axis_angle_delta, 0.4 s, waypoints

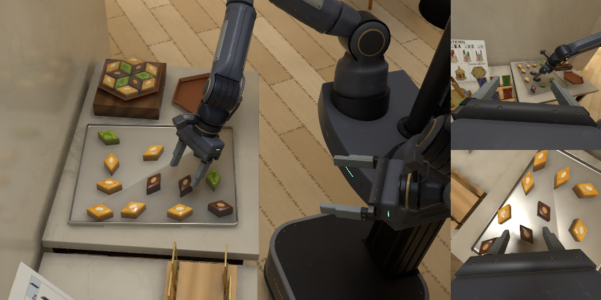R 576 -33 71, 42 17 -89, 38 -92 0, 70. L 368 258 304, 76 -57 -29, -59 -80 2, 110. Base. Camera 806 818 1104, -25 -63 -73, -95 30 6

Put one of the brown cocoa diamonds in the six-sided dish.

right position: 0.0 0.0 0.0; rotation: -0.87 -0.05 -0.49 0.1; gripper: 4.5
